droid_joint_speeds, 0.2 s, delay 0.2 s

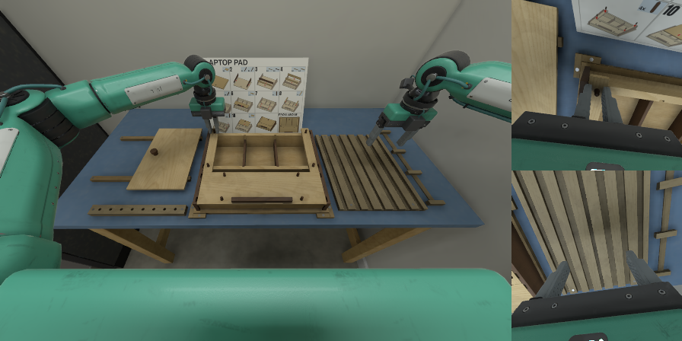R joints 117 68 -114 105 -80 88 36, 540 -418 128, 0 0 -100, -1 -100 0, 90. L joints 93 32 -92 85 -88 90 53, 661 160 81, -1 0 -100, 0 -100 0, 17. Torso joints 582. Base. Head 0 52. Camera 131 -1 501, 62 0 -79, 0 -100 0

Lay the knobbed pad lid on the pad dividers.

[0.00, 0.00, 0.00, 0.00, 0.00, 0.00, 0.01, 0.18, 0.06, 0.30, -0.01, 0.18, 0.04, 0.04, -0.12, 0.64, 0.002, 0.000, 0.000, 0.00, 0.00, 0.00]
